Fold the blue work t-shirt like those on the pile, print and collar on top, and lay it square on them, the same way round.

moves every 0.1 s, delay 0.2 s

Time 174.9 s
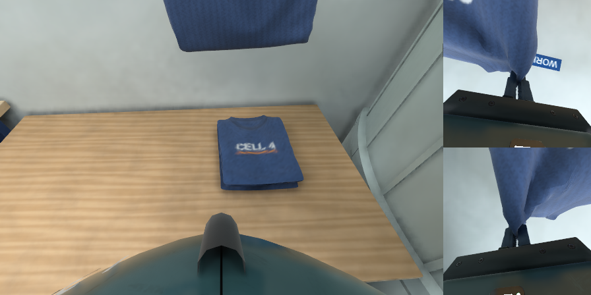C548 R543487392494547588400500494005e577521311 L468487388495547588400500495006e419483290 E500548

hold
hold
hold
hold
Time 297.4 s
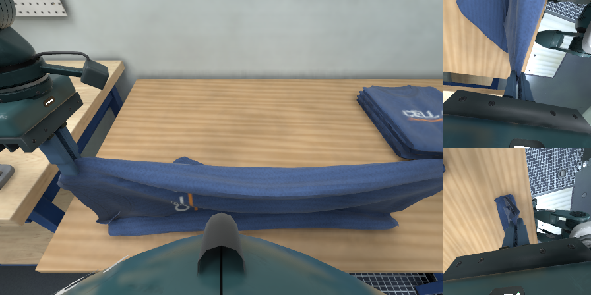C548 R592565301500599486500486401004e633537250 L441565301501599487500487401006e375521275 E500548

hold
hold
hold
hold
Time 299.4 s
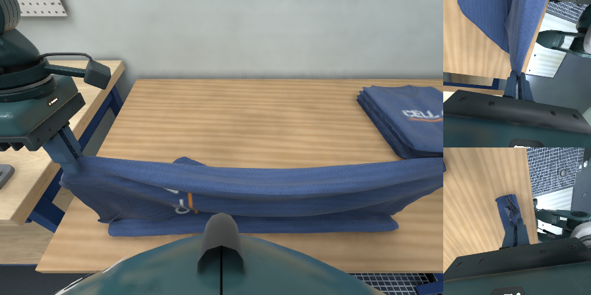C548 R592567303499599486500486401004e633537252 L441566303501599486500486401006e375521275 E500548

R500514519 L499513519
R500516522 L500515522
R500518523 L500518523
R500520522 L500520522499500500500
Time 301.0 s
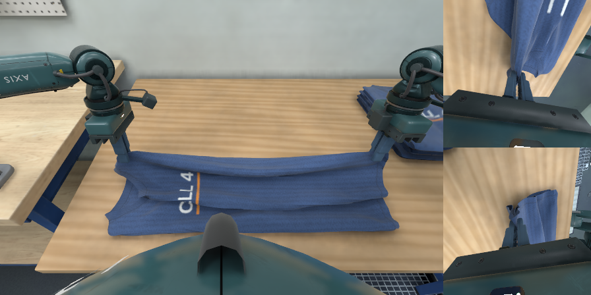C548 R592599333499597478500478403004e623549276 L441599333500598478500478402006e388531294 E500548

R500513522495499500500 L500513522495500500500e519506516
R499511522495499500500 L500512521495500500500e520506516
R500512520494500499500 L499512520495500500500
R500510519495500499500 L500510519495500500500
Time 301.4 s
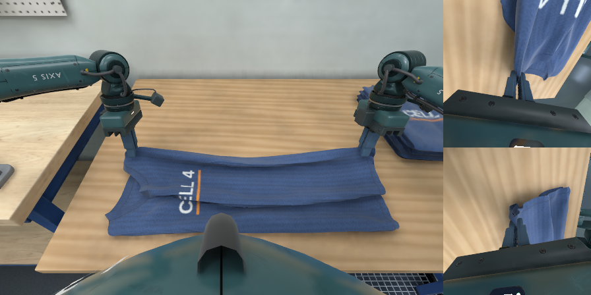C548 R592604341499596471500471404004e617550284 L441603341500596471500471404006e394532300 E500548

R500512517496500500500 L500512518495500500500
R500511517497500500500 L501511517496500500500
R500511516496500500500 L500511516497500500500
R500511515496500500500 L500511516497500500500
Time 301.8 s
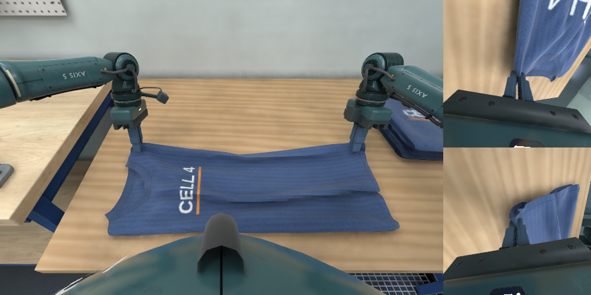C548 R592609349499593464500464407004e608553294 L441608349500593464500464407006e403537306 E500548

R500510515496500500500 L500511516496500500500
R500510514496500499500 L500511514496500500500
R499509512496499499500 L500509512496500500500
R500506507 L500506507
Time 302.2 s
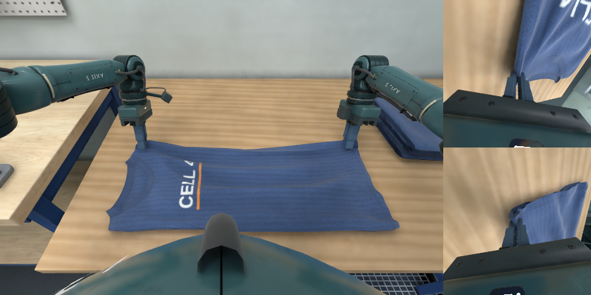C548 R592614356499591458500458409004e593553304 L441613356501591458500458409006e415543311 E500548

L500502503
R501500500
hold
hold
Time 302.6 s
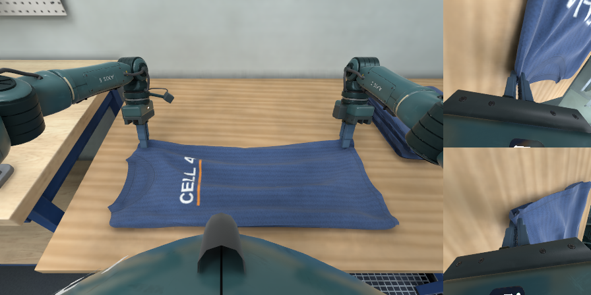C548 R592615358500590456500456410004e587553308 L441614358501590456500456410006e420545313 E500548

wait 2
R501500500 L499500500
R502500501 L498500501501500500500
R502500501501500500500 L498500501
R502500501502500500500 L498500501501500500500
L498500500501500501500
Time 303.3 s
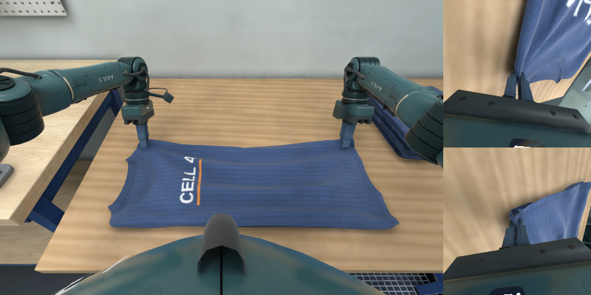C548 R593615358500590456500456410004e586553308 L441614358501590457500457410006e419545313 E500548

R502500501 L498499501502500501500
R501500501501500500500 L498500501
R502500501 L498500501
R502500500501500500500
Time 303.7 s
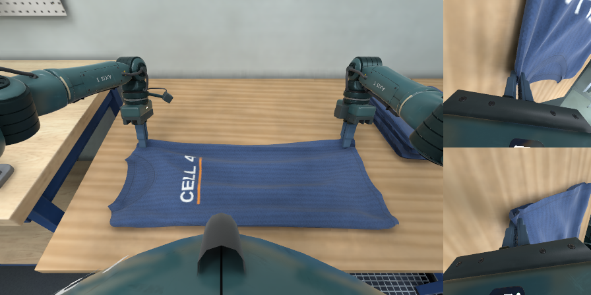C548 R593615358500591458500458409004e588553307 L440614358500591459500459409006e418544312 E500548

hold
hold
hold
hold
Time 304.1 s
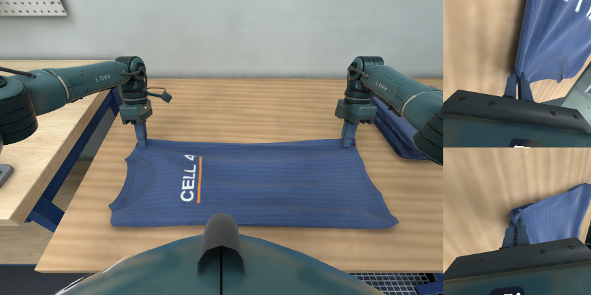C548 R594615358500591459500459409004e589553307 L439614359500591459500459409006e418544312 E500548

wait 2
R499500500500500500515 L500500500501500500510
R499501501500500500528 L501501501501500500526
R499501501
R499500502500500500519 L501500502500500500527
R499498503501500500500 L501498503
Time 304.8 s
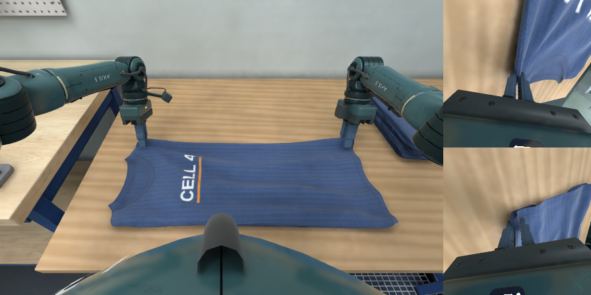C548 R594615359500591459500459409023e588553307 L440615359500592460500460408006e418544312 E500548

R499496505502500500500 L501496505501500500528
R500493506502500500500 L500493507502501500500
R500490507503500500504 L499490507503500500518
R500485508505500500500 L500486507505500500500
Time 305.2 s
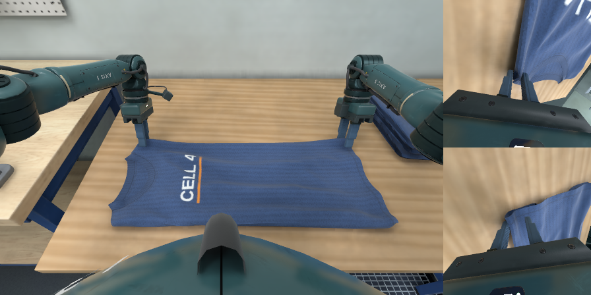C548 R593614360500592461500461408033e587552308 L440613361500592461500461408027e419544313 E500548

R500482507506500500503 L500482507507500500504
R499480506507500500500 L501480506507500500500
R498481505507499501500 L502481505507499500500
R497485503504494503500 L504485502507493499500
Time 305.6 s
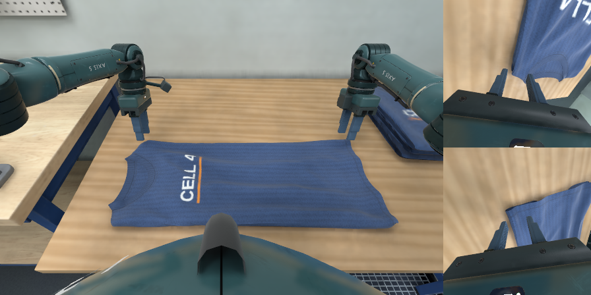C548 R593608363500594467500467406040e591550306 L440607363500595468500468405040e417540312 E500548

R495490500500489505504 L506490498506487499504
R492493498499485505500 L508493493506484498500
R490493497499485506503 L511494489506484498503
R488493496498485506500 L514493485506483498500
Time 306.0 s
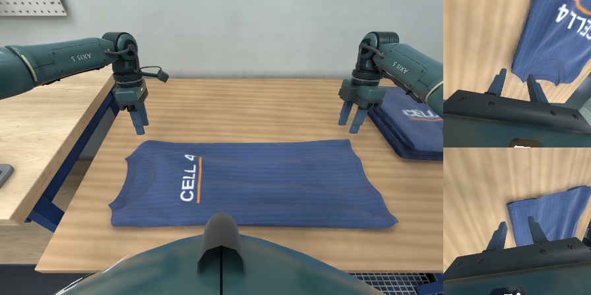C548 R591602364499596471515472405044e595547304 L443601363505598478514478404044e408535308 E500548

R485494496498485506500 L516494482505483499500
R482495495499484506500 L518495479505483499500
R482495494499485506505 L520495477505484498505
R480494493498485506500 L521494475506484498500
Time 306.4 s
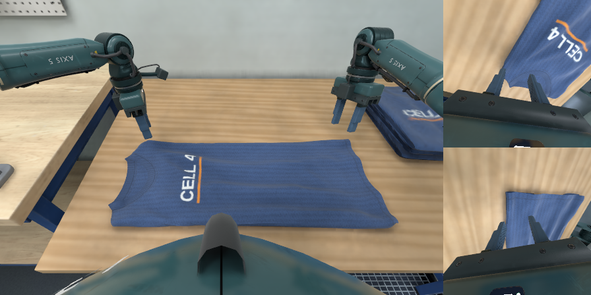C548 R586599362497595469535472411047e595547304 L448599357510599487534485407047e401533304 E500548

R478495493498485506500e499495501 L522496473506483498500e487490489
R477496493499485506500e500493502 L523496473505483498500
R477496493499485506504e499490503 L525496473505483498504
R476497493498485506500e496494503 L525497473505484499500
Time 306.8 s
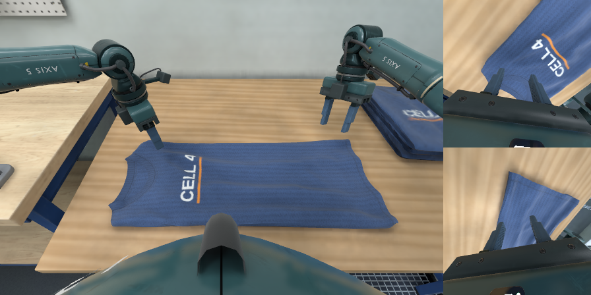C548 R576597359496594466558475423052e596546304 L458597345515599501557492418052e393529299 E500548

R475496494499485506503e496493503 L525497473506484499503
R475497493499485506500e495496504 L526497474506483498500
R475497493499485506500e494497504 L526498476505483498500
R474498493498485506500e492498504 L526498479505483498500
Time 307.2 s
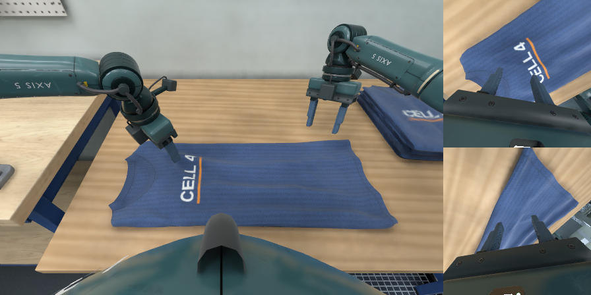C548 R566596356496593464575479438059e594543306 L469596334515598513575497433059e393526298 E500548

R476499494498485506505e490498506 L525498482506483498505
R476499494498485506500e490498505 L524499484506483498500
R477499494499485506500e492495504 L523499487505484499500
R478500495499488505500e492495503 L522500490504487499500
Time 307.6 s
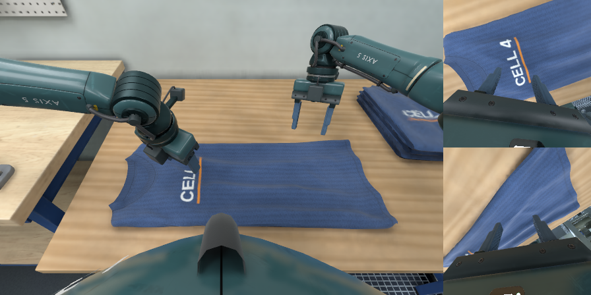C548 R557596354497592461587484454064e592543307 L478595327514596523587500451064e398524301 E500548

R478500496499491504500 L523500491503490499500
R477501496499493503500 L522501492503491499500
R477502496499493503505 L522502493503492499505
R477502496500493503500 L523503493503492499500
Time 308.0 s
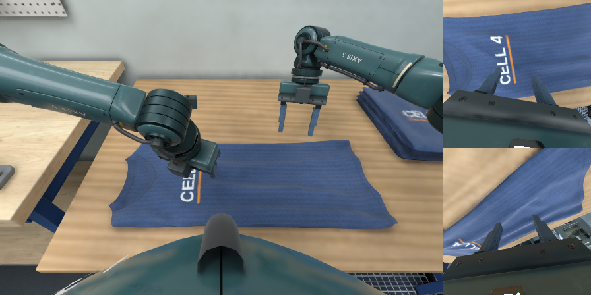C548 R547596352497591459595489470064e586542309 L488596322510594531595501468064e411523309 E500548

R477503496500493503503 L524503493502492499503
R477504496499493502500 L524504493502492500500
R476505496499493502500 L525504494503493500500
R476505496499493503500 L525505495503493499500
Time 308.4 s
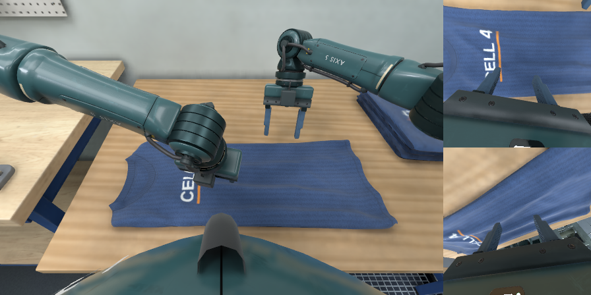C548 R537597350498591458598493480068e581543311 L498597319507593536598501479068e424525313 E500548

R476506496500493503500 L525505495503492499500
R475506496500493503500 L525506496503492499500
R475506496500493503505 L526506497503492499505e534504502
R475507497499493503500 L526507498503492499500
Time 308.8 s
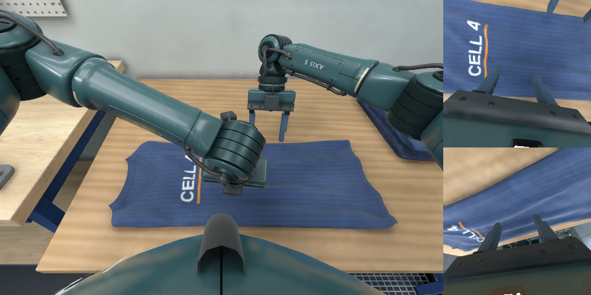C548 R528599348499590457599496489068e576544313 L507599317504592540599501489068e435527315 E500548

R476507497499493503500 L524506499502493499500
R484504498500495502497 L515504499501496500497
L506501500501498500500
R500500500500500500500 L501500500
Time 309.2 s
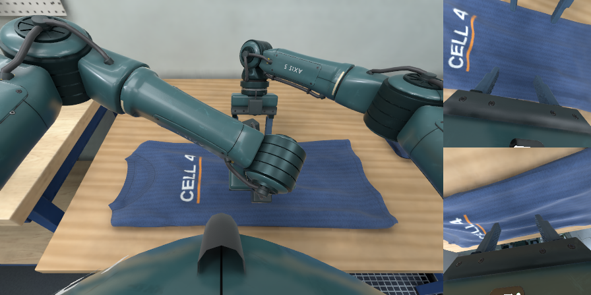C548 R518601347500590456600500500072e567546314 L518601317500590543600500500073e450529315 E500548

hold
hold
hold
R500510498 L500510501
R500520496 L500520502
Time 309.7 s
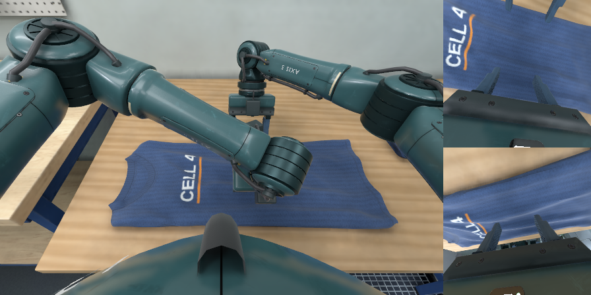C548 R518601347500590456600500500070e567546314 L518601317500590544600500501070e451529315 E500548

R500525496 L500524502
R500522497 L500521502
R500518497 L500518501
R500515498 L500515501
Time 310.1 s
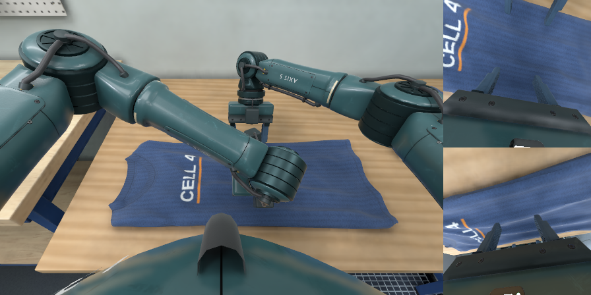C548 R518609346500590456600500500070e567551314 L518609317500590544600500500070e452534316 E500548

R500512499 L500512500
R500510500 L500510500
R500509500 L500509500
R500508500 L500508500
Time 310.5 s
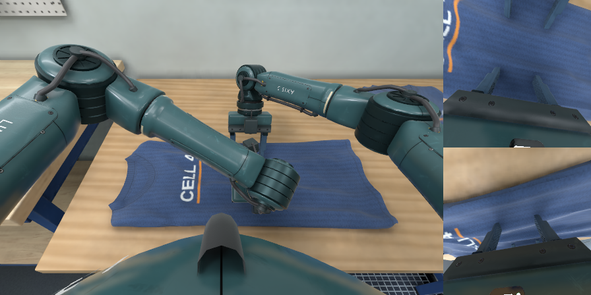C548 R518614345500590456600501500070e567553313 L518614318500590544600500500070e452537316 E500548

R500505500 L500505500
R500504500 L500504500
hold
hold
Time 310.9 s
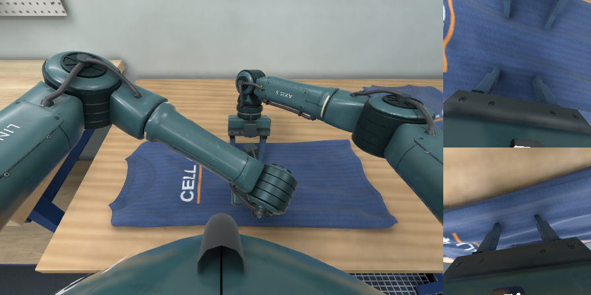C548 R518617345499590456600501500070e566554313 L518617318500590544600500500070e453539316 E500548

hold
R500504500500500500496 L500503499499500500496
hold
hold
hold
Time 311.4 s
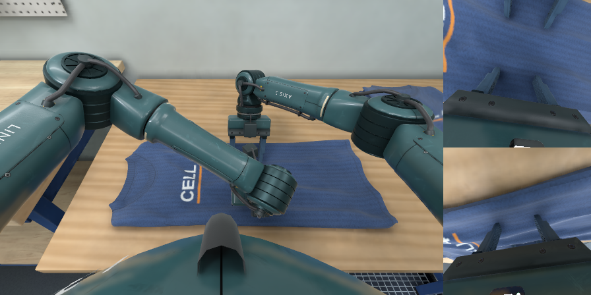C548 R517617345500590456600500500066e566554313 L518617318500590544600500500066e453539316 E500548

R501503500500500500496 L500502500499500500496
hold
hold
R501504500500500500495 L499503500500500500496
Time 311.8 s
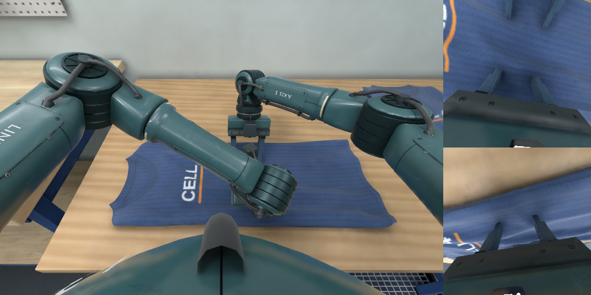C548 R517617345500590456600500500063e566554313 L518617318500590544600500500062e453539316 E500548

hold
hold
hold
R500503500500500500496 L500503500499500500496
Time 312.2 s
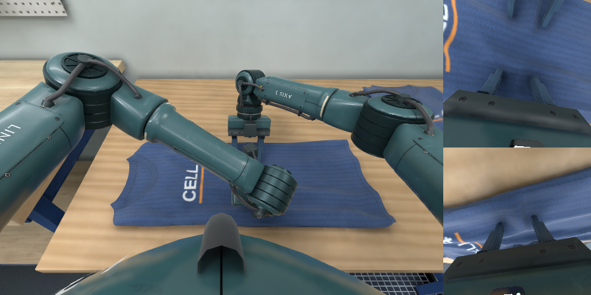C548 R518617345500590456600500500058e566554313 L518617318500590544600500500059e453539316 E500548

hold
L500503501499500500497
hold
hold
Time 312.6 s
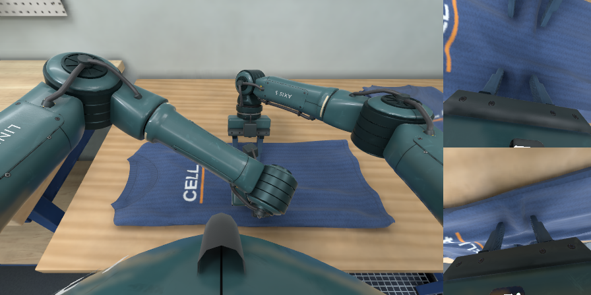C548 R517617345500590456600500500055e566554313 L518617318500590544600500500053e453539316 E500548

R501504500500500500496 L499502500500500500497
hold
hold
hold
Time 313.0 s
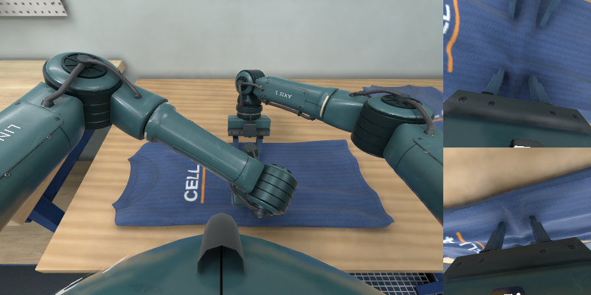C548 R517617345500590456600500500051e566554313 L518617318500590544600500500050e453539316 E500548

R500504500500500500496 L499503501499500500497
hold
R500504500500500500497 L500502500500500500497
hold
R501503500500500500497 L500503500500500500497
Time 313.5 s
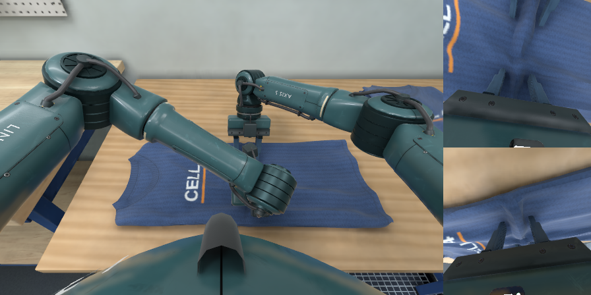C548 R517617345500590456600500500045e566554313 L518617318500590544600500500045e452539316 E500548

hold
hold
hold
R501504500500500500496 L499503501499500500497
hold
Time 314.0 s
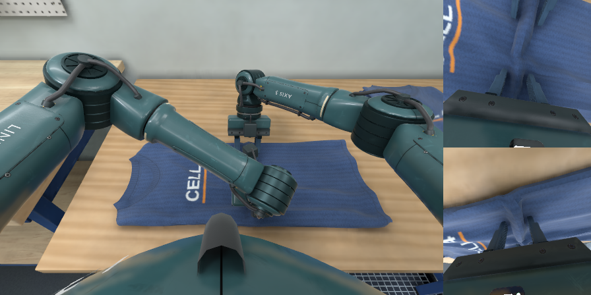C548 R517617345500590456600500500043e566554313 L518617318500590544600500500042e453539316 E500548

L499503501499500500497
hold
R501504499500500500496 L500502500500500500497
hold
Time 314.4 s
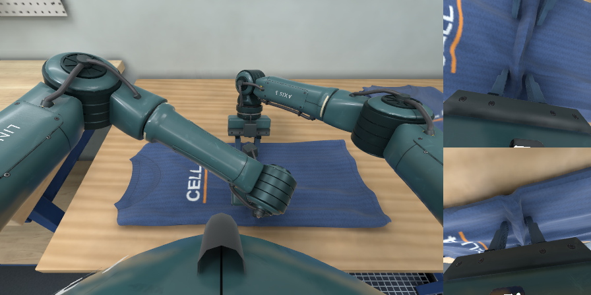C548 R517617345500590456600501500039e566554313 L518617318500590544600500500037e452539316 E500548

hold
R500503500
R500504500499500500495 L500503500499500500496
hold
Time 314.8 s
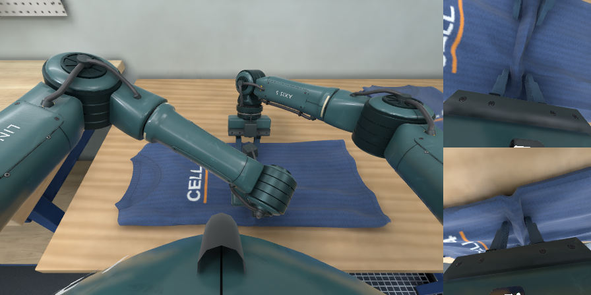C548 R518617345500590457600501500036e566554313 L518617318500590544600500500035e452539316 E500548

hold
hold
R501504499500500500496 L499503501500500500495
hold
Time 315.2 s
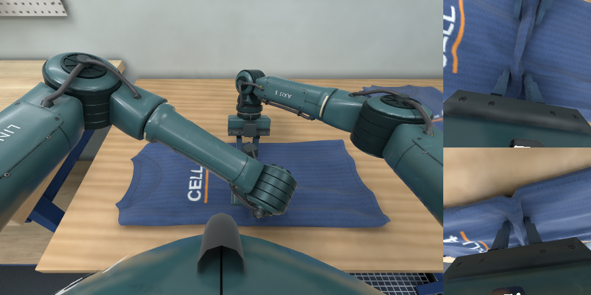C548 R517617345500590456600501500032e566554313 L518617318500590544600500500032e452539316 E500548

hold
hold
R501504500500500500495 L500503500499500500496
hold
hold
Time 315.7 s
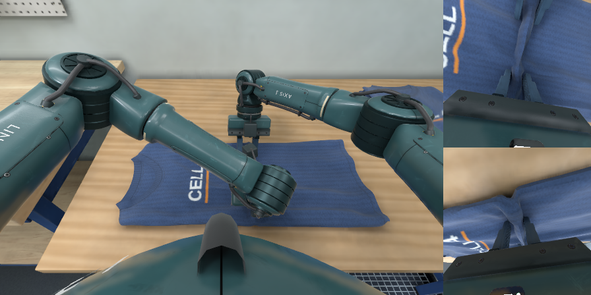C548 R517617345499590456600501500028e566554313 L518617318500590544600499500027e452539316 E500548

hold
R500504500500500499495 L499503500500500500495
hold
hold
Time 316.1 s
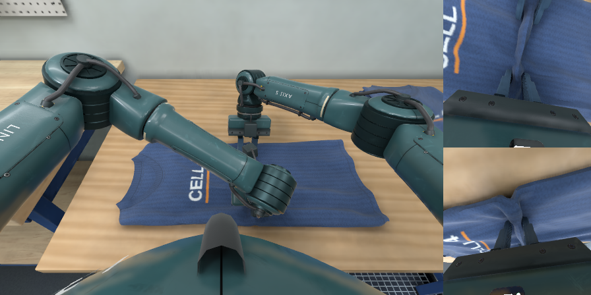C548 R518617345499590456600501500021e566554313 L518617318500590544600499500021e452539316 E500548

hold
R501504500500501500495 L500503501499500501495
hold
hold
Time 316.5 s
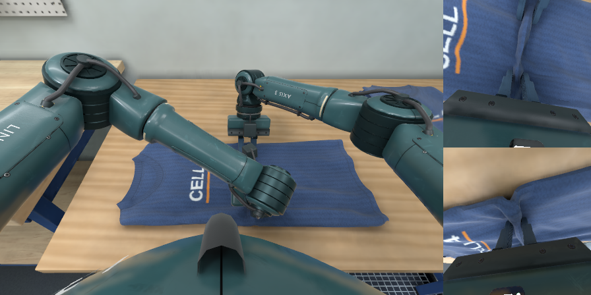C548 R517617345500590456600500500016e566554313 L518617318500590544600500500016e453539316 E500548

hold
R501504499500500500495 L500502500500500499495
hold
hold
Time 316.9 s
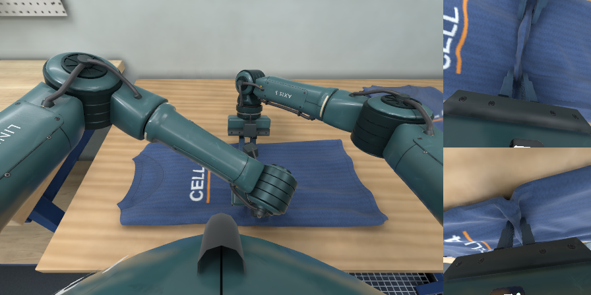C548 R517617345499590456600501500013e566554313 L518617318500590544600500500013e453539316 E500548

hold
R501504500500500500496 L500503501499500501496
R501504500500500500504
hold
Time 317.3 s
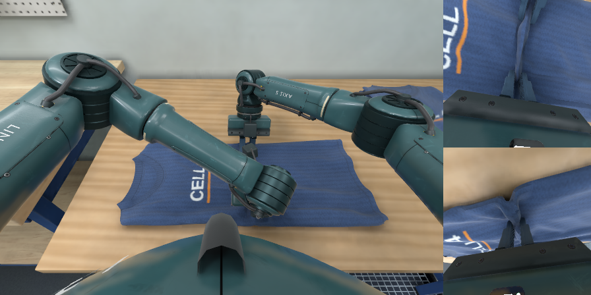C548 R517617345499590456600501500011e566554313 L518617318500590544600500500010e453539316 E500548

hold
R501504500500500499504 L499502501500500500497
hold
hold
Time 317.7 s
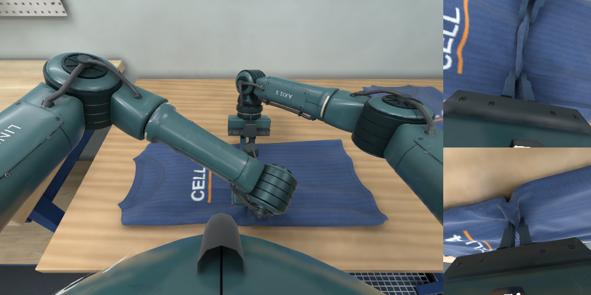C548 R517617345499590456600501500008e566554313 L518617318500590544600500500008e453539316 E500548

hold
R501504500500500500490
hold
hold
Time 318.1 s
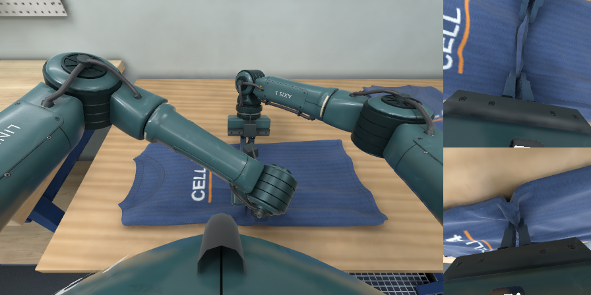C548 R517617345499590456600501500006e566554313 L518617318500590544600500500008e453539316 E500548

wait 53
R502501500 L499500501e501495500
R502495500e500491500 L499494501e501489500
R501486500e500482500 L500485501e501482500
R500476500e500476500 L500476500e500477500
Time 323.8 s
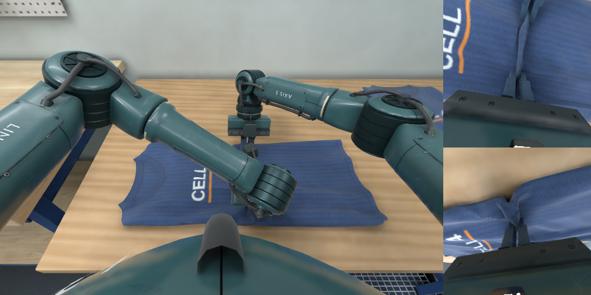C548 R518618345500590456600500500006e566554313 L518618318500590544600500500008e453539315 E500548

R499473499500500500500e500475501 L500473499e499474500
R500474500e500475500 L500474500e499475500
R500480500e499478500 L500480500e500478500
R500488500e499486500 L500488500e501486500
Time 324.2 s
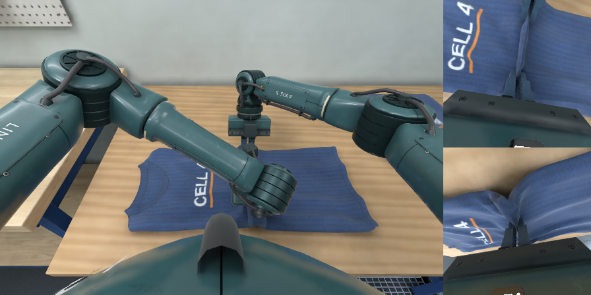C548 R518617345500590456600500500006e566554313 L518617318500590544600500500008e453538316 E500548

L500496500
hold
hold
hold
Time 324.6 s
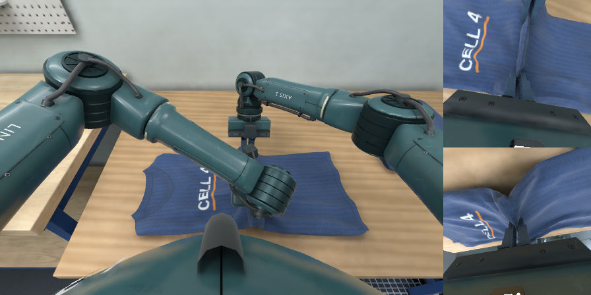C548 R518618345500590456600500500006e566554313 L518618318500590544600500500008e453539316 E500548

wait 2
R500498500 L500498500
R500492500e499492500 L500492500e500492500
R500484500e499483500 L500484500e500483500
R500477500e499476500 L500477500e500477500
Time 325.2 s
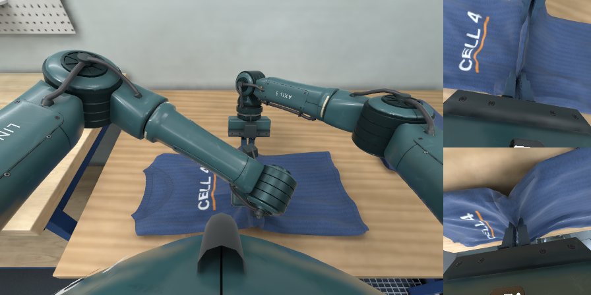C548 R518618345500590456600500500006e566553313 L518617318500590544600500500008e453538315 E500548

R500473500e501475500 L500473499e499475500
R500470500e501473501 L500470500e499473500
R500473500e501475500 L500473500e499474500
R500476500e500476500 L500476500e500476500
